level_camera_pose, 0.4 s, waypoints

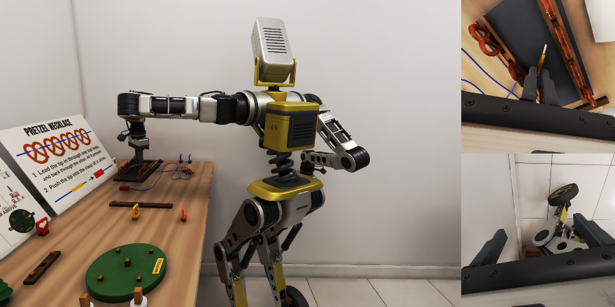R 398 547 1194, 2 100 1, 27 0 -96, 110. L -407 375 1112, -1 100 0, -70 0 71, 7. Base. Camera 1208, 1 27 96, 100 -4 0
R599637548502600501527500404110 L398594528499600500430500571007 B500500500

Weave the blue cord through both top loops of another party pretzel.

L396593528500600500400500505000
